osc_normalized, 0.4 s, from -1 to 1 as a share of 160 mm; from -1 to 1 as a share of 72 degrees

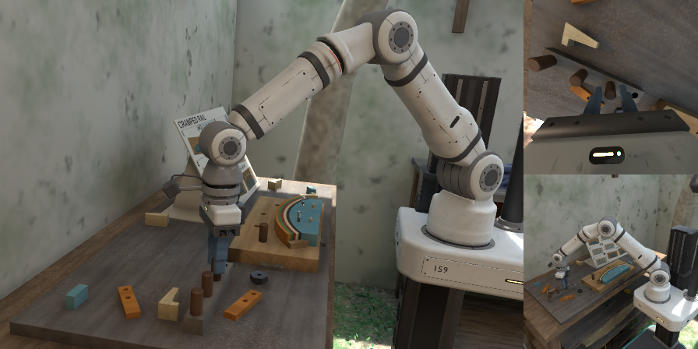R 440 -474 87, 0 0 -100, -81 -58 0, 32. Base. Camera 1165 -223 457, -94 -23 -25, -26 96 7

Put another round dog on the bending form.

[0.000, 0.000, -0.002, 0.000, 0.000, -0.003, 1.00, 0.000, 0.000, 0.000]
